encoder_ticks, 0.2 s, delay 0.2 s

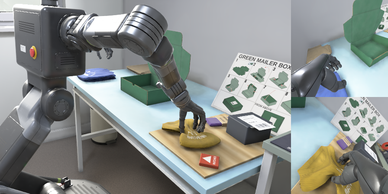R joints 49 104 -88 122 25 -27 77, 309 -482 792, 1 0 -100, 97 -22 1, 51, tips 19 19 127, 23 83 127, 3 86 128, -14 74 124, -31 71 112. L joints 38 60 -22 96 90 -69 5, 489 311 919, -14 -41 -90, -95 33 0, 42, tips 15 -18 124, 21 -75 125, 4 -75 125, -12 -76 122, -28 -77 109. Torso joints 262. Base. Camera -469 -1013 1253, 67 66 -34, 71 -70 4
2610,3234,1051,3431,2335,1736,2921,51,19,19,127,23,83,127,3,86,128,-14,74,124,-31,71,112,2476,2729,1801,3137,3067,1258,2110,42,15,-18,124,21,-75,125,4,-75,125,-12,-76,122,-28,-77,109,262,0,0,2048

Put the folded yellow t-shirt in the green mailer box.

2612,3226,1041,3425,2325,1738,2930,29,21,35,125,22,68,127,3,71,128,-13,59,121,-28,64,111,2478,2728,1800,3138,3066,1257,2112,42,15,-18,124,21,-75,125,4,-75,125,-12,-75,122,-28,-78,109,262,0,0,2048
